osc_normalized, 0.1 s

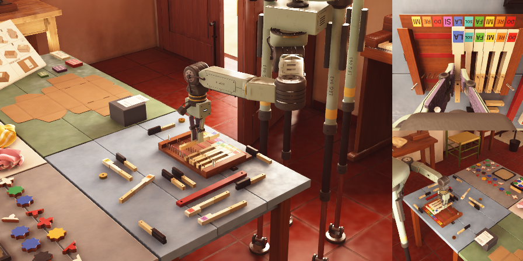R 516 -213 71, 0 0 -100, 35 94 0, 12. Base. Camera 2043 744 999, -76 -48 -45, -52 85 -3

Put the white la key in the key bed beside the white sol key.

[0.000, 0.000, -0.009, 0.000, 0.000, 0.000, 1.00, 0.000, 0.000, 0.000]
